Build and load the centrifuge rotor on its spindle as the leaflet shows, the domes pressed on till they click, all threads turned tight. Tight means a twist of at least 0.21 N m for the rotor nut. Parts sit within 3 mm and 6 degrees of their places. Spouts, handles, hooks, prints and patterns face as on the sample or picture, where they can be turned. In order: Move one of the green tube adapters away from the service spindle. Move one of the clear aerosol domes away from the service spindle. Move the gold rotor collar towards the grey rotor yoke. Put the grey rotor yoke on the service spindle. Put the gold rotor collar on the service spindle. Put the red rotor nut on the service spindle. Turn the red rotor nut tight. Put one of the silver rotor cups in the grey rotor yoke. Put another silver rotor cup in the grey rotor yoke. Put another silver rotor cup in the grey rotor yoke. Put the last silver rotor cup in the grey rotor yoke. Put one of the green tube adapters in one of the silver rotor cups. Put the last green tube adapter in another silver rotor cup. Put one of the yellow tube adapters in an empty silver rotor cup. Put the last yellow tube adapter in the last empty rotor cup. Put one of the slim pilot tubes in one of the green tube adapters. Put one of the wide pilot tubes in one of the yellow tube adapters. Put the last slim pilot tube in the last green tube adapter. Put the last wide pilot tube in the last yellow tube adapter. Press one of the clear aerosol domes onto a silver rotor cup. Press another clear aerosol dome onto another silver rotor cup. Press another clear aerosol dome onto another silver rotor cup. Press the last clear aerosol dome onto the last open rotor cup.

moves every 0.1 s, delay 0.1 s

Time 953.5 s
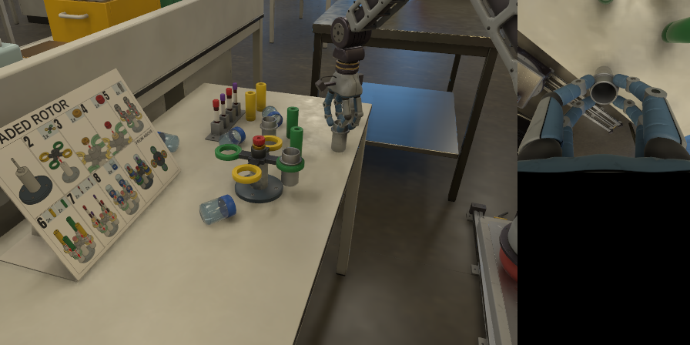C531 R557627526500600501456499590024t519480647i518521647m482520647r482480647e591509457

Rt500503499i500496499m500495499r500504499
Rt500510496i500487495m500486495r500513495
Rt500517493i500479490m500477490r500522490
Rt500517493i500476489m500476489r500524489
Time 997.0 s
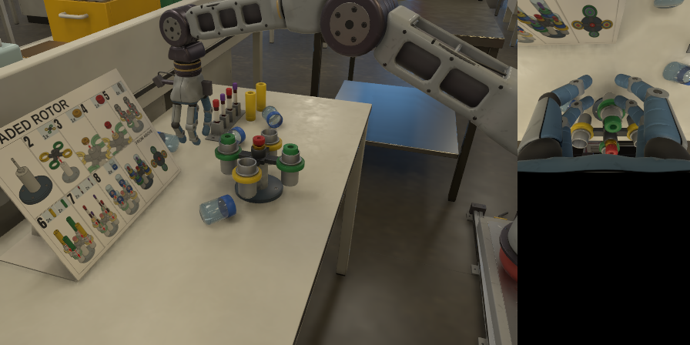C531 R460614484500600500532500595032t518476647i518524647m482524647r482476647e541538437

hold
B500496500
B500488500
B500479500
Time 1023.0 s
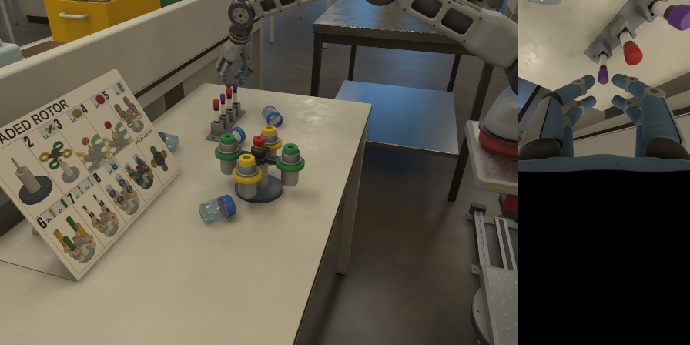C531 R480618589483593534410500456021t518481646i518519647m482520646r482480646e576536537

Rt500505500i500495500m500496500r500504500
Rt500505500i500495500r500504500
Rt500505500i500495500m500496500r500504500
Rt500499500i500499499m500496500r500504500
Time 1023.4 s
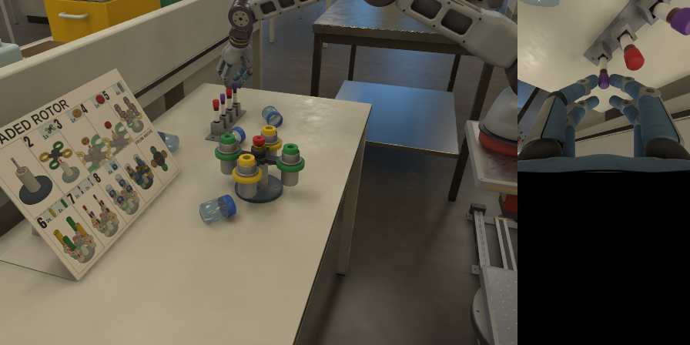C531 R480619589483593534410500456012t518487647i518515647m482515646r482486646e576537537

Rm500496500r500504500
Rm500496500r500505500
Rm500496501
Rm500496500r500505500
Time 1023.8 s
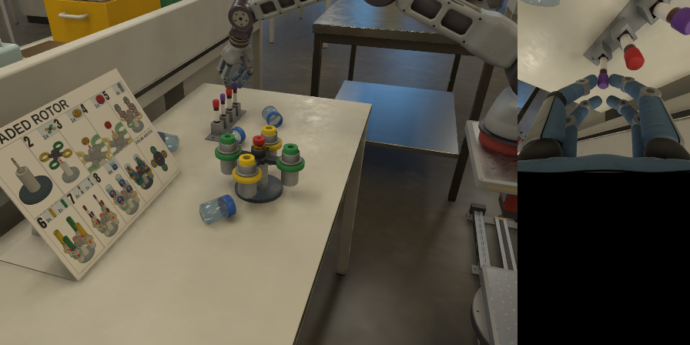C531 R480620589483593534410500456014t518485647i518515646m482510647r482491646e576537537

Rm500495500r500505500
Rt500501500m500499500r500501500
Rt500505498i500494498m500495497r500504497
R500498500t500508497i500489496m500490495r500509495
R500490500t500510496i500487495m500488494r500511494
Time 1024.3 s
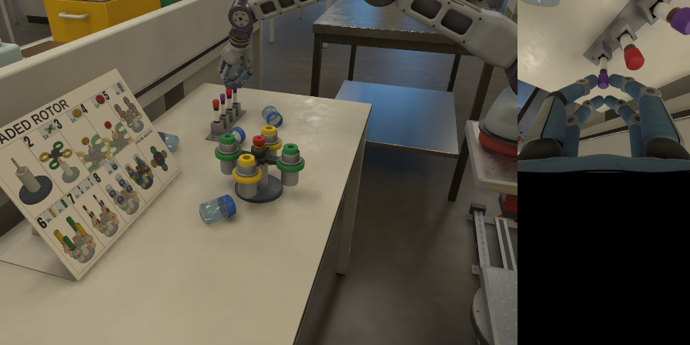C531 R480619589483593534410500456012t518486646i518514646m482507646r482494646e576537537

R500480500
R500472500r500511495
R501470498i500487495
R505471487
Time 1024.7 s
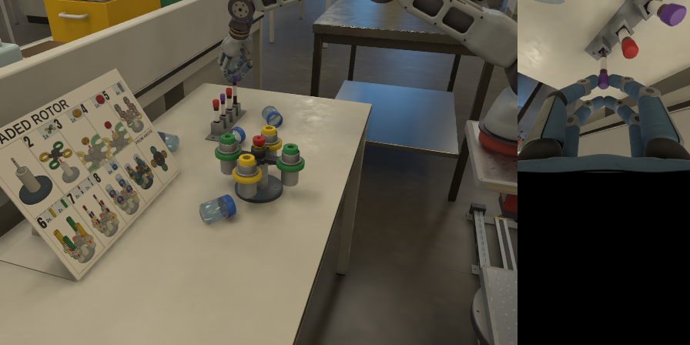C531 R480610589483593534410499456010t518487646i518513646m482506645r482494645e578533536

R510473473
R514476461
R517480455
R518483452
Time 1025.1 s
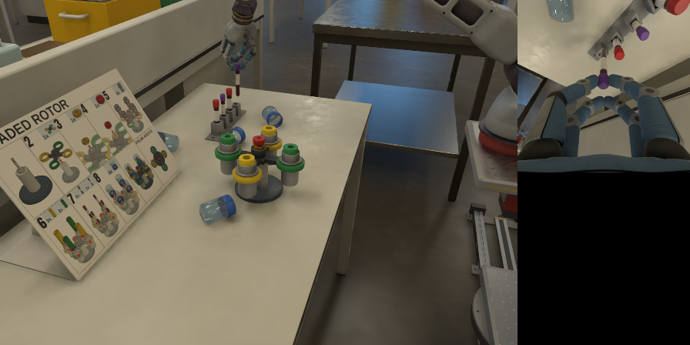C531 R483600579483593534410499456010t518487646i518513646m482506645r482494645e582523530

R519485451
R518487450
R518487450
R519489450
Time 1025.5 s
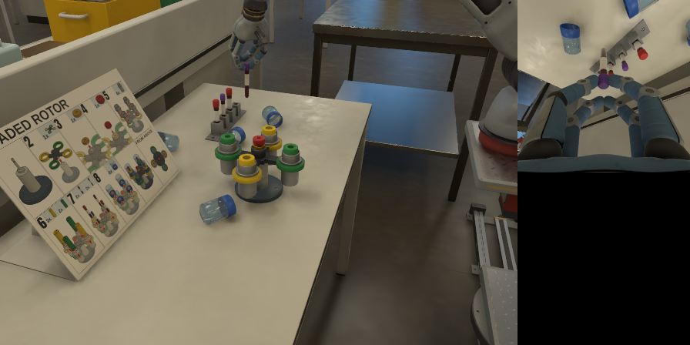C531 R491593557483592534410499456010t518487646i518513646m482506645r482494645e591509518

R519489450500499500500
R518490449
R518491449500500499500
R519492450
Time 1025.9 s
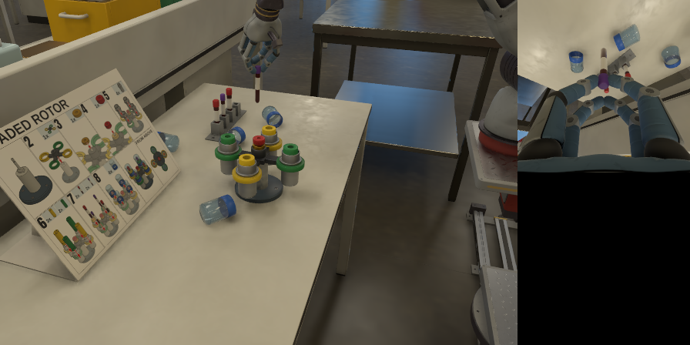C531 R500588532482592534411499455010t518487646i518513646m482506645r482494645e601498505

R519492450
R519493449
R519494449
R518494449
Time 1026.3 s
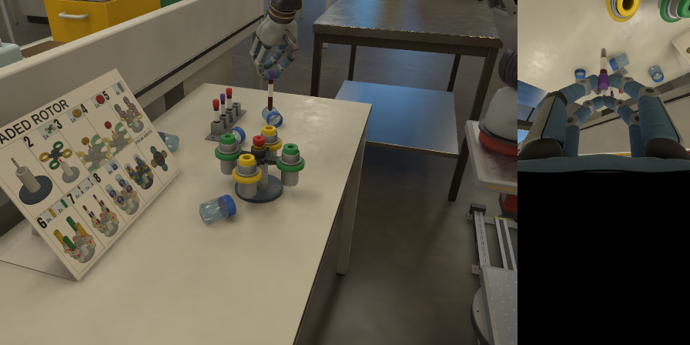C531 R508585510483592534410500456010t518487646i518513646m482506645r482494645e607494496

R518495449
R519496449
R519497449
R518499450
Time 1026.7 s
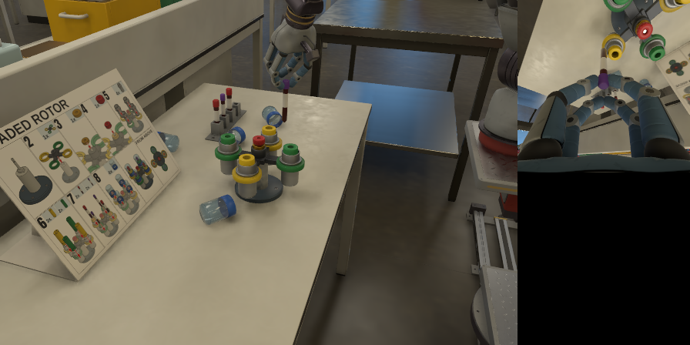C531 R515583487483592534410500456010t518487646i518513646m482506645r482494645e612492487

R517501453
R513505465
R508507478
R504506490
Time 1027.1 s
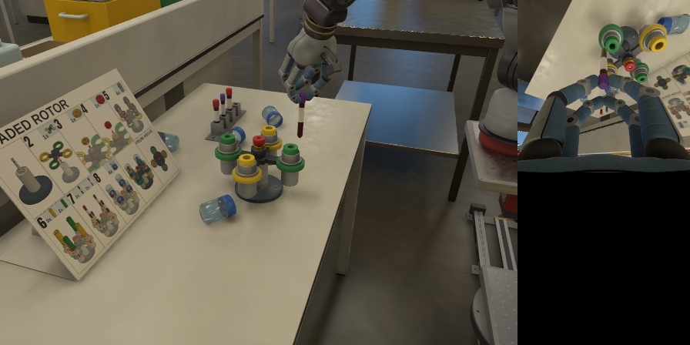C531 R522584469483592534410500456010t518487646i518513646m482506645r482494645e614492481

R501502496
hold
hold
hold
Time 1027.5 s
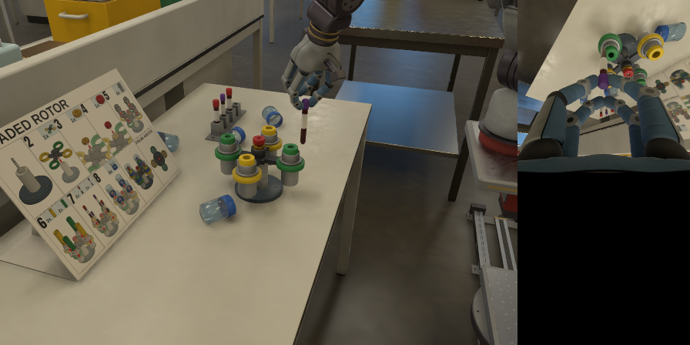C531 R522585468483593534410500456010t518487646i518513646m482506645r482494645e614492481

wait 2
R493501503
R487502505
R485503506
R487503505
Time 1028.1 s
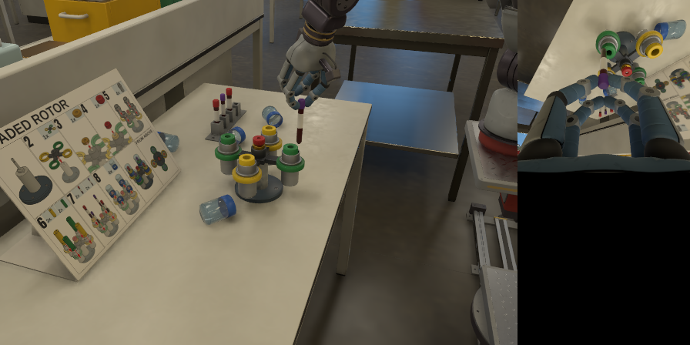C531 R519586469484593534410500456010t518487646i518513646m482506645r482494645e610494481

R491507503
R497511501
R500514500
R500516500
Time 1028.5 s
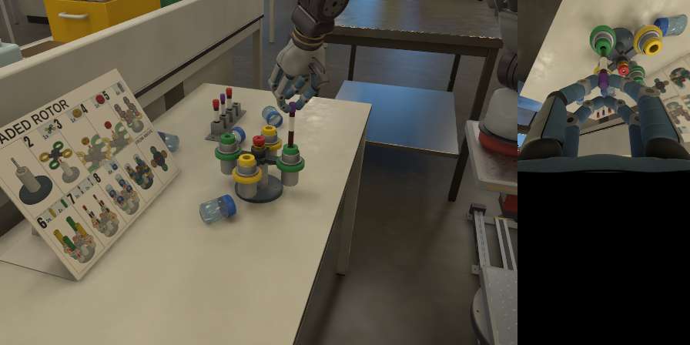C531 R515589470484593534410500456010t518487646i518513646m482506645r482494645e608496481

R501521500
R501525500
R501527500
R500526500
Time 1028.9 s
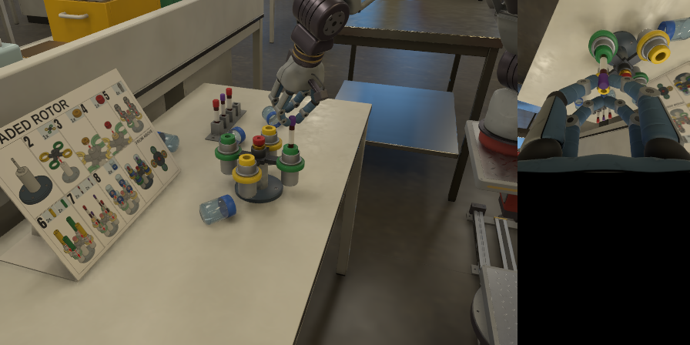C531 R516599470484593534410500456010t518487646i518513646m482506645r482494645e605499479

R500521500
R500515500
R500507500
R500503500
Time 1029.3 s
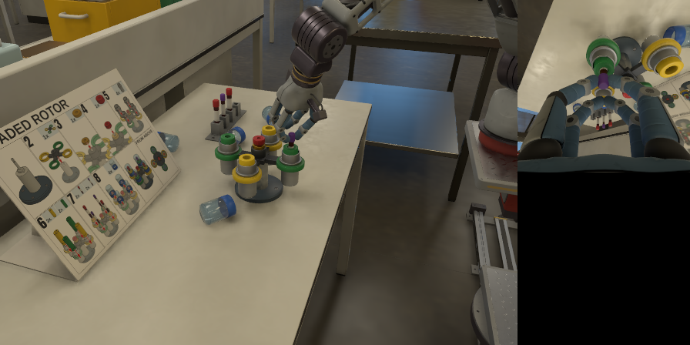C531 R516607470484593534410500456010t518487646i518513646m482506645r482494645e602501478

hold
hold
Rt500504499i500493498m500494498r500505498
R500501500t499500500i500499500m500499500r500501500
Rt500499500i500501500m500501500r500499500
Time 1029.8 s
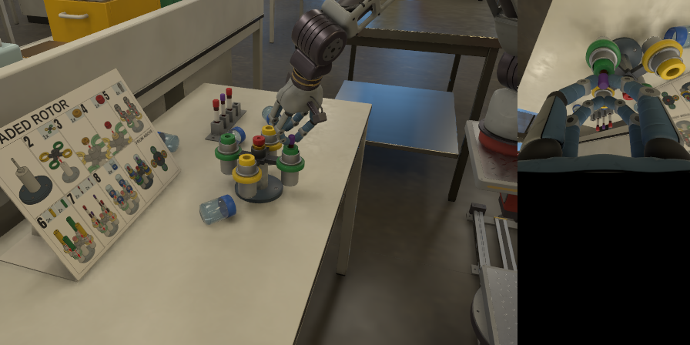C531 R516607470483593534410500456011t518486647i518513646m482506646r482494645e602501478

hold
Rt500499499i500501499m500501499r500499499
Ri500501500
Rt500495500i500505500m500505500r500495500
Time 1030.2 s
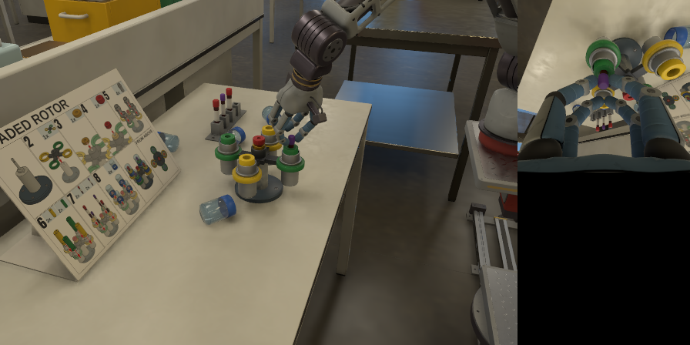C531 R516607470483593534410500456015t518485646i518515646m482508645r482492645e602501478

Rt500493500i500508500m500512501r500488501
Ri500506500m500512501r500488501
Rt500498500r500491501
Ri500500501
